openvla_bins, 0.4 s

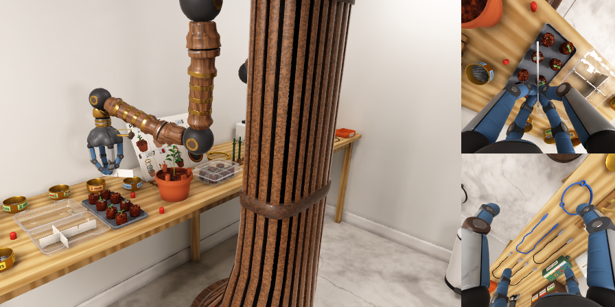R 449 -218 2027, -3 94 33, -68 -26 68, 195, tips 0 -110 179, 109 0 179, 0 109 179, -109 0 179. L -486 66 1381, 1 96 28, 60 22 -77, 4, tips 0 11 178, 12 -1 178, 1 -12 178, -11 0 178. Base. Camera 702, 3 -94 -33

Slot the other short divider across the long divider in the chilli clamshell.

128 128 128 128 128 128 255 128 128 128 128 128 128 128 128 128 128 128 128 97 157 74 131 182 148 0 128 128 128 128 128 128 128 128 128 128 128 128 128 128 128
